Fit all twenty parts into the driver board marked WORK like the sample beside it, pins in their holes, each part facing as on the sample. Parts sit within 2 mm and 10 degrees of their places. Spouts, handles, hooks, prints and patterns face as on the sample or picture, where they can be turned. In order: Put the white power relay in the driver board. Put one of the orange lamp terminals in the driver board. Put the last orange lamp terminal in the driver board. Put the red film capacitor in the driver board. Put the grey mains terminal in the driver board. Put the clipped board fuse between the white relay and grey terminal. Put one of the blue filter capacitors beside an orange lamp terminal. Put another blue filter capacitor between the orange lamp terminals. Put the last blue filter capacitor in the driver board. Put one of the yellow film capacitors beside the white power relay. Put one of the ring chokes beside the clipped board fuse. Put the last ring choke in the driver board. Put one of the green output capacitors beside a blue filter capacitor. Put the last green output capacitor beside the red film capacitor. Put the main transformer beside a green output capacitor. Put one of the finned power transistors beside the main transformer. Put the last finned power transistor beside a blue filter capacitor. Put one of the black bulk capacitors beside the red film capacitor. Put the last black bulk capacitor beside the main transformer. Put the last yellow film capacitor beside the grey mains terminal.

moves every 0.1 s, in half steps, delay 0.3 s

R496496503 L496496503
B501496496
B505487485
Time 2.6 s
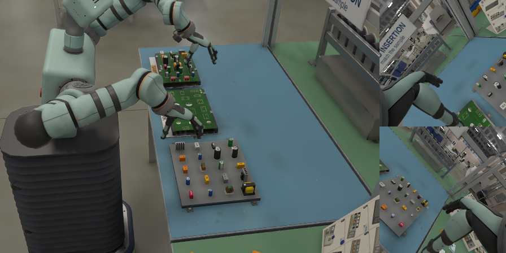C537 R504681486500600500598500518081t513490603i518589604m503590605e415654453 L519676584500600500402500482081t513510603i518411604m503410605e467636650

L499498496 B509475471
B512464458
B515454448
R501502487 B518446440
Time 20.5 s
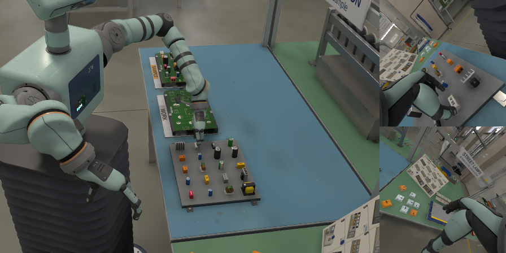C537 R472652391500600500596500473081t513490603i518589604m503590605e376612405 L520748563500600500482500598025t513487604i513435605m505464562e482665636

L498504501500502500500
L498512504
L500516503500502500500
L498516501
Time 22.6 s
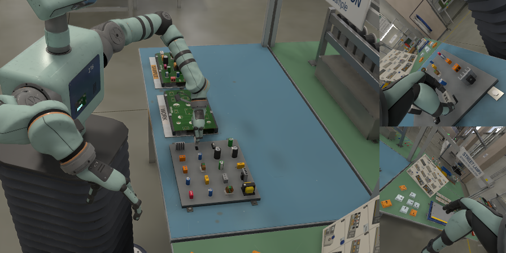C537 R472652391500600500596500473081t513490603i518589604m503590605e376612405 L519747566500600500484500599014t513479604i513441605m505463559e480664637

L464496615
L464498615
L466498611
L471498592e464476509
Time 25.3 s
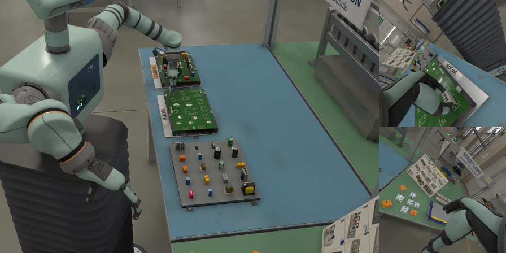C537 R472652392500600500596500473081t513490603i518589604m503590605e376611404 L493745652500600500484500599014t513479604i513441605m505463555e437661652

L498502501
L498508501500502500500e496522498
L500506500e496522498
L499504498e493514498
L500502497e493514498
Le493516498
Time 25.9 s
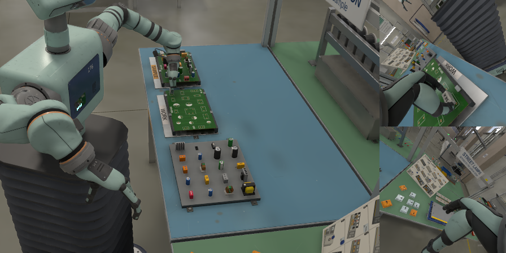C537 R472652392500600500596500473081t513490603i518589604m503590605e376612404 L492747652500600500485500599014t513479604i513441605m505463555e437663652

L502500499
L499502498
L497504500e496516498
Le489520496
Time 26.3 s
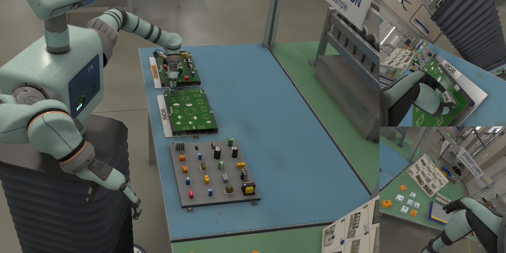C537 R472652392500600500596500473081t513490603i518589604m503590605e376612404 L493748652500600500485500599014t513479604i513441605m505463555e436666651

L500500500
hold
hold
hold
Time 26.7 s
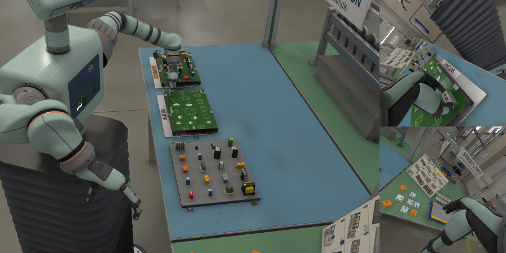C537 R472652392500600500596500473081t513490603i518589604m503590605e376612404 L492749652500600500485500599014t513479604i513441605m505463555e435669651

Lt500497500i500503500
Lt499500500i500500501
Lt500501500i500499500
Lt500502500i500498500
Lt500502500i500498499
Lt500503500i500497500
Lt500503500i500498500m500500502
Lt500503500m500500504
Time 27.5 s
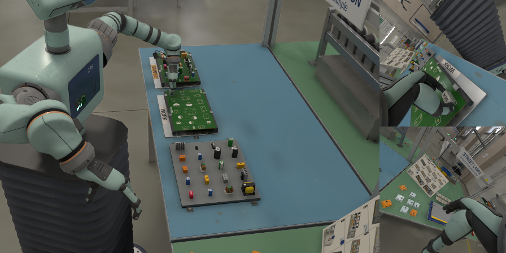C537 R472652392500600500596500473081t513490603i518589604m503590605e376612404 L492749652500600500485500599017t513481605i513440605m505463555e435670650

Lm500500505
Lm500500505
L500488497
L500474497m500500502e488494501
L501466484e481492502
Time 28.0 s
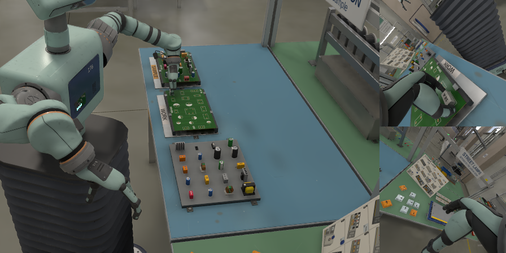C537 R472652392500600500596500473081t513490603i518589604m503590605e376612404 L492749652500600500485500599021t513484605i513437605m505464559e435670650

L503468458e482482503
L508476427t500497500i500502500e488480504
L513486400t500493499i500506499m500500498e491488502
L516492385t500497500i500502500m500500501e501490502
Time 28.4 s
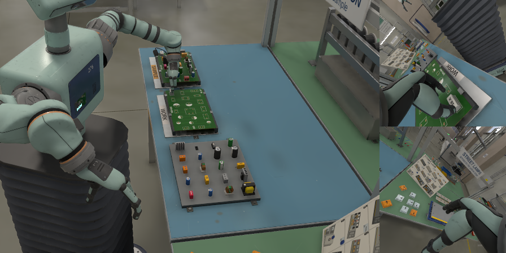C537 R472652392500600500596500473081t513490603i518589604m503590605e376612404 L493745651500600500485500599021t513484605i513437605m505464562e432668651

L516494378t500501500i500499500m500500501
L516498375497498500500
L516496375
L516496375
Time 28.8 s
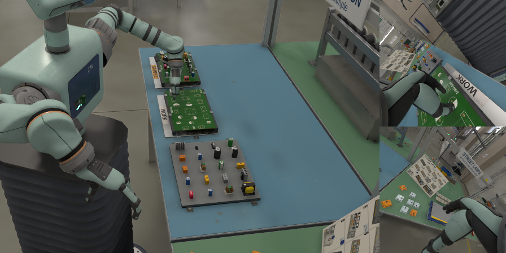C537 R471652392500600500596500473081t513490603i518589604m503590605e376611404 L496742627500600501485499599016t513480604i513441605m505464561e431664651

L516498375
L515498374
L516496375
L516496375
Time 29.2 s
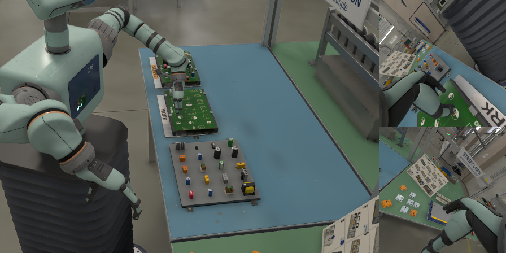C537 R472652391500600500596500473081t513490603i518589604m503590605e376612404 L499742600500600500484499599019t513483604i513438605m505464562e438665651

L516496375
L516496375e566584451
L518498374499498498500e563592438
L518498377e565584426
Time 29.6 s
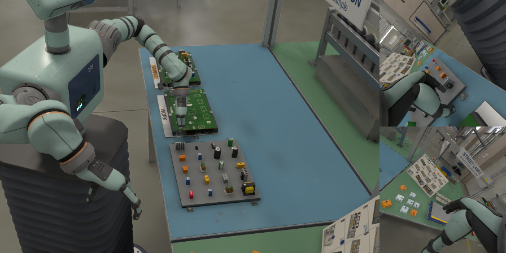C537 R472652391500600500596500473081t513490603i518589604m503590605e376612404 L502742576500600500484500599019t513483604i513438605m505464562e453672648

L514500382e562574419
L510508397
L508516421
L506520448
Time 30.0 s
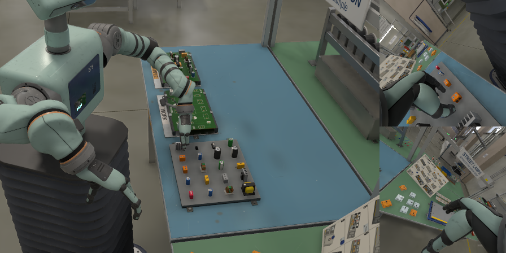C537 R472652391500600500596500473081t513490603i518589604m503590605e376611404 L507742546500600500483500599019t513483604i513438605m505464562e468690634

L501518474
L498514491
hold
hold
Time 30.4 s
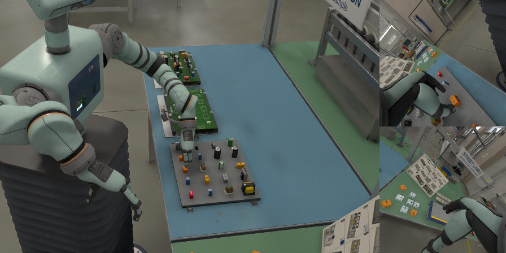C537 R472653391500600500596500473081t513490603i518589604m503590605e376611404 L509745531500600500483500599019t513483604i513438605m505464562e476701620

hold
hold
hold
L497496502
hold
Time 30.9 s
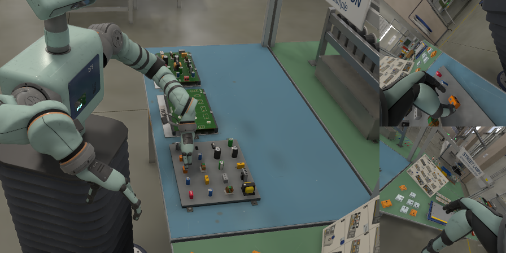C537 R472652391500600500596500473081t513490603i518589604m503590605e376611404 L509748530500600500483500599019t513483604i513438605m505464562e476703619

hold
L498498504
hold
hold
L500504503
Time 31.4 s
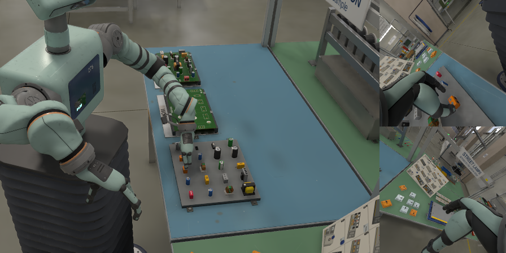C537 R472652391500600500596500473081t513490603i518589604m503590605e376611404 L508747530500600500483500599019t513483604i513438605m505464562e476703619

L500512503
L498516501
L498516501
L500512503
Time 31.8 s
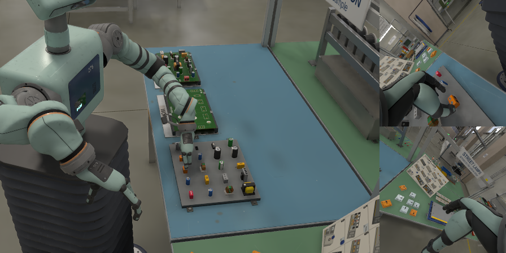C537 R472653391500600500596500473081t513490603i518589604m503590605e376611404 L509748530500600500483500599019t513483604i513438605m505464562e475703619

L500508503t500497500i500502500
Lt500495500i500504500
Lt500495500i500504500
Lt500495500i500504500
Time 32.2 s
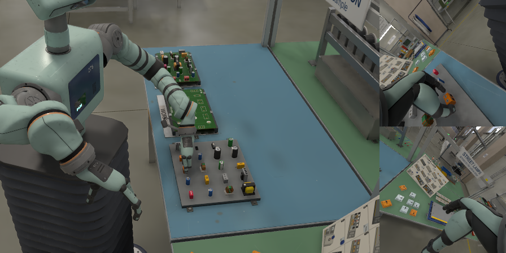C537 R472653391500600500596500473081t513490603i518589604m503590605e376611404 L509752530500600500483500599019t513483604i513438605m505464562e474704618

Lt500496500i500504500
Lt500496500i500504500
Lt500496500i500504500
Lt500498499i500502499
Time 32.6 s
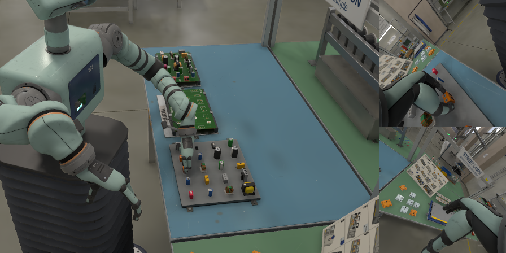C537 R472653391500600500596500473081t513490603i518589604m503590605e376611404 L509753530500600500483500599013t513478604i513442605m505464562e474704618

L498498501t500495498i500505498m500500498
Lm500500497
L498494501t501494499i501506499
L498482501t500494499m500500497
L498468504500498500500m500500497
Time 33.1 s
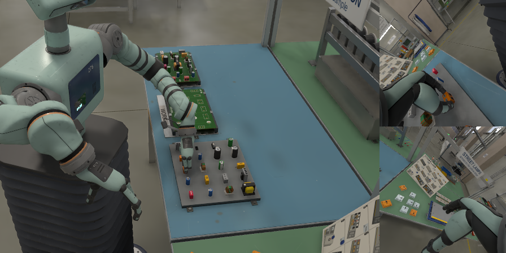C537 R472653391500600500596500473081t513490603i518589604m503590605e376611404 L509753530500600500483500599009t513476604i513445605m505464562e474704618

L501450514500496500500
L507440530500490500500
L512448556500468500500m500500498e476472545
L518464581500442500500
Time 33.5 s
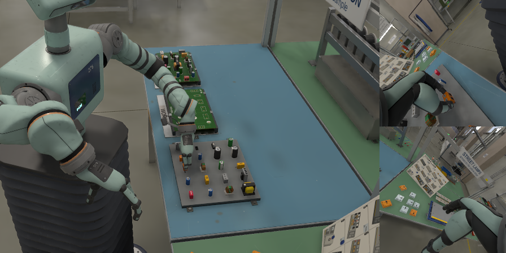C537 R472653391500600500596500473081t513490603i518589604m503590605e376611404 L509748531500600500482500598009t513475604i513445605m506463558e475703619

L521482592498428501500
L522492593500424500500
L522498593500424500500e430504527
L524500595500422500500e430512517
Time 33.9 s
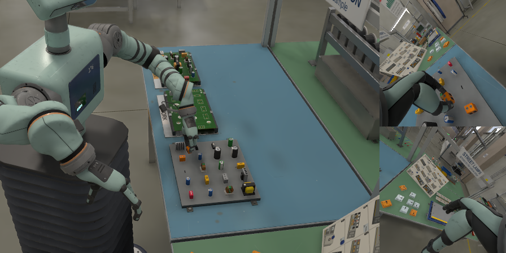C537 R472653391500600500596500473081t513490603i518589604m503590605e376611405 L512739544500600500453500588009t513475604i513445605m506463556e470696629

L524500595502422499500
L524500595502422499500
L524504595503422500500
L521508592503426500500
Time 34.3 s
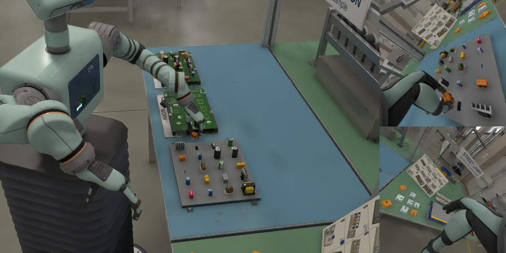C537 R472652391500600500596500473081t513490603i518589604m503590605e376612404 L518738564500600499412500548009t512475604i513445605m506463556e456696636

L520516580502442499500
L515524564502464499500
L508524541503482500500
L503522520
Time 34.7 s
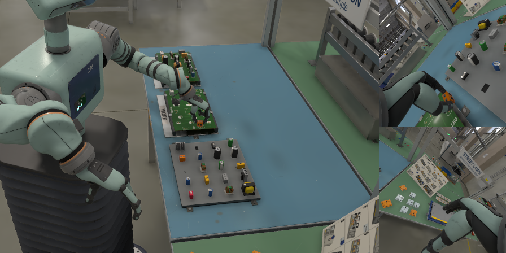C537 R472652391500600500596500473081t513490603i518589604m503590605e376612404 L523740584500600499400500495009t512475604i513445605m506463556e446700635

L500512507
hold
hold
hold
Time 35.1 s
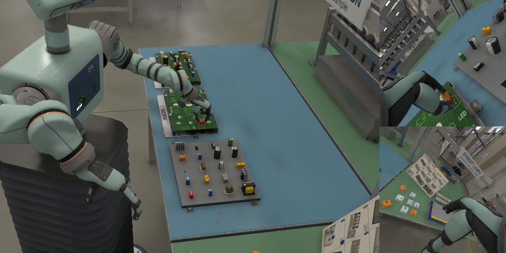C537 R472652391500600500596500473081t513490603i518589604m503590605e376612404 L525745592500600500401500483009t512475604i513445605m506463556e443701635

hold
L500498500
Lt501494499m500499499
L499498498
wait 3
L498504501499498498500
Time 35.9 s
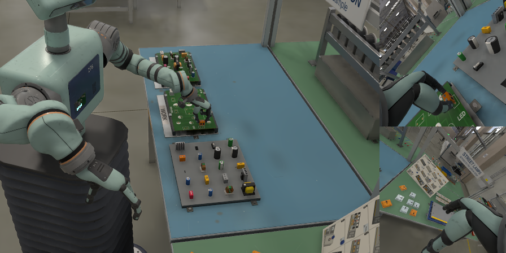C537 R472652391500600500596500473081t513490603i518589604m503590605e376612404 L525745591500600500401500483009t513475605i513445605m506463555e443702634

L498510501
L498508501500498500500
L500502500
L501500502
L501502502
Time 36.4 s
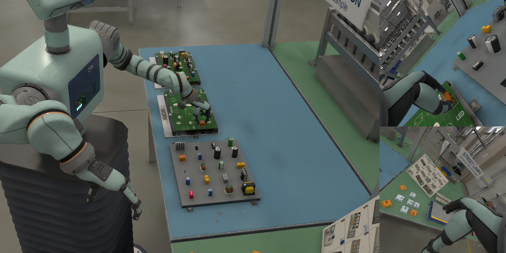C537 R472652391500600500596500473081t513490603i518589604m503590605e376612404 L525746591500600500402500482009t513475605i513445605m506462555e443702634

L498502501
L498502501
L498502501
L500502500
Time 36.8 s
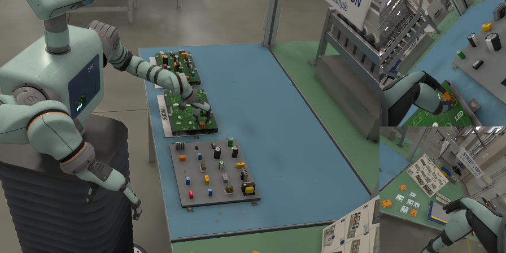C537 R472652391500600500596500473081t513490603i518589604m503590605e376612404 L525748592500600500402500482009t513475605i513445605m506462555e443703633

hold
L498500501
hold
hold
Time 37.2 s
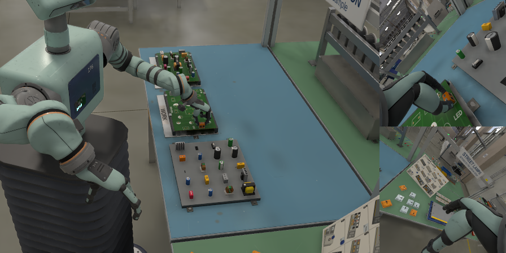C537 R472652391500600500596500473081t513490603i518589604m503590605e376612404 L525748592500600500402500482009t513475605i513445605m506462555e442703633

Lt501496499i500504499
Lt500499500i500501500
Lt500501500i500499500
Lt500501500i500499500
Lt500502500i500498500
Lt500503500i500497500
Lt500503500i500497500
Lt500504500m500501503
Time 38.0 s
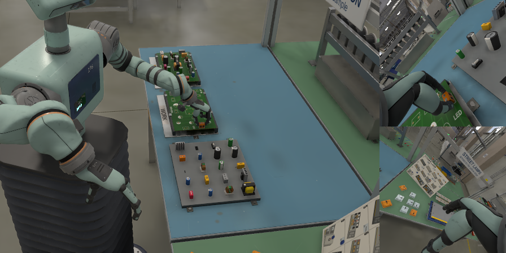C537 R472652391500600500596500473081t513490603i518589604m503590605e376612404 L525749592500600500402500482011t513477605i513443605m506462555e442703633

Lm500501505
Lm500500505
L500496500m500500504
L500482500m500500503
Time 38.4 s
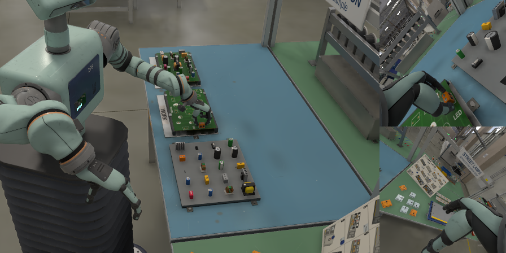C537 R472652391500600500596500473081t513490603i518589604m503590605e376612404 L525749592500600500402500482016t513480605i513440605m506463555e442703633

L498468497
L489466476
L480472453t500502500i500498500
L469482428
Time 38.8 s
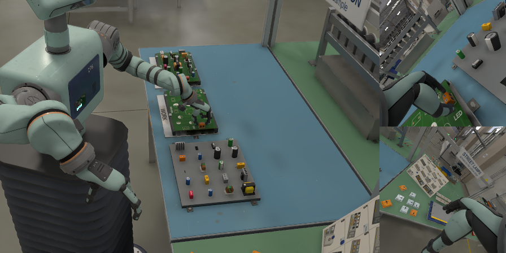C537 R472652391500600500596500473081t513490603i518589604m503590605e376612404 L525747592500600500402500482017t512481605i513440605m506463561e443703633

L462490409i500499500
L459494398e512556433
L459496396e510554423
L459500398e504552415
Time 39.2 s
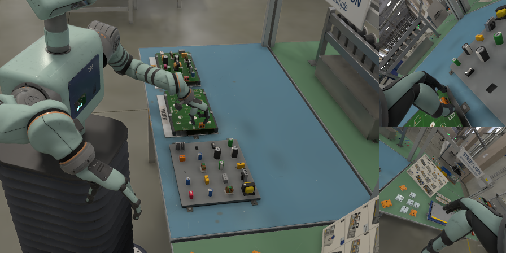C537 R472652391500600500596500473081t513490603i518589604m503590605e376612404 L521742582500600500402500482019t512482605i513439605m506463562e444707629

L461506404e499544418
L468514424
L475520444
L485522466
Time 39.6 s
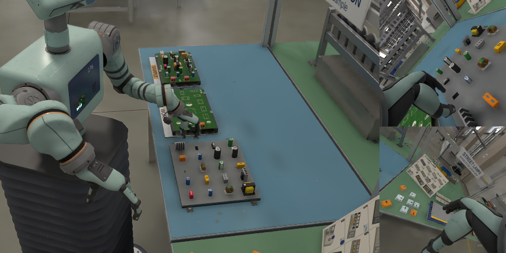C537 R472652391500600500596500473081t513490603i518589604m503590605e376611404 L512742559501600500402501482020t512483605i513438605m506463562e445719612

L493520488
L497510500
L498502501
hold
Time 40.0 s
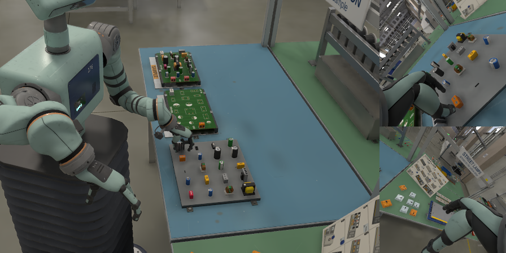C537 R472653391500600500596500473081t513490603i518589604m503590605e376611404 L506746546500600501402501482020t512483605i513438605m506463562e444724602

hold
L501504502500502500500
L501512502
L500516503
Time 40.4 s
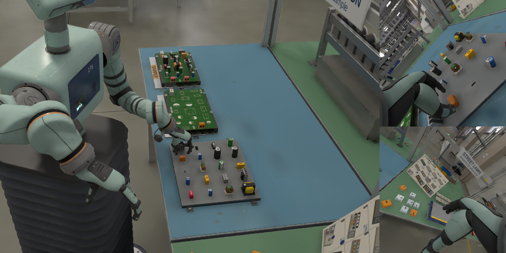C537 R472653391500600500596500473081t513490603i518589604m503590605e376611404 L506748545500600500402500482020t512483605i513438605m506463562e444724602

L500518503
L500514503e507494512
L500508503t501496500i500503500e508496511
Lt501494500i500505500e502498506
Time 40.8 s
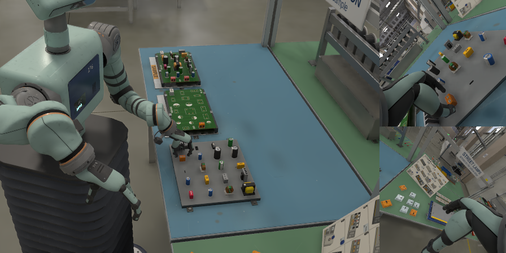C537 R472653391500600500596500473081t513490603i518589604m503590605e376611404 L506751545500600500402500483020t512483605i513438605m506463562e445724603

Lt500494500i500505500
L498498501t500495500i500505500
Lt500495500i500505500
Lt500496500i500505500
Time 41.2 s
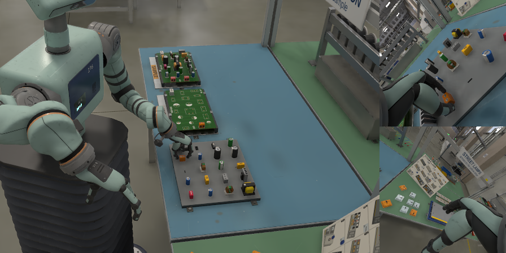C537 R472653391500600500596500473081t513490603i518589604m503590605e376611404 L506753545500600500402500483014t513479605i513442605m506463562e446723605

Lt500498499i500503499
Lt500494498i501506498m500500498
L498494501m500500497
L498482501t500492498i501507498
L501466504500502500500m500500497
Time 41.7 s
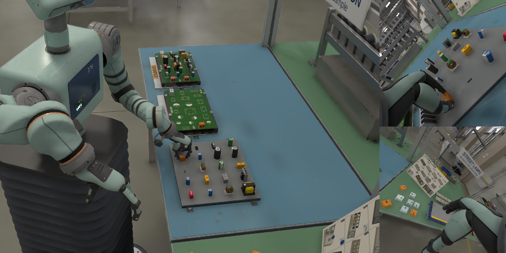C537 R472653391500600500596500473081t513490603i518589604m503590605e376611404 L506753545500600500402500483010t513476605i513445606m506463562e446723605

L501450514500512500500m500500497
L500442527500526500500
L501456534500550500500e534446595
L502474536500570500500m500499498e549408631
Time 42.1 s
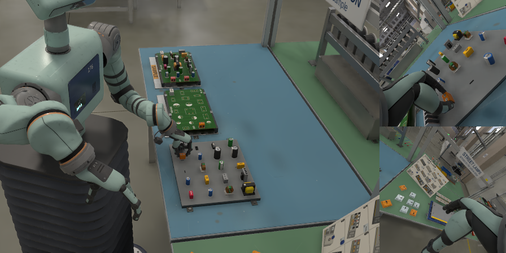C537 R472653391500600500596500473081t513490603i518589604m503590605e376611404 L506749545500600500401500483009t513476604i513445605m506463559e445723604

L503486538498578501500
L502490536498582501500
L499492536498582501500
L499494536498582501500
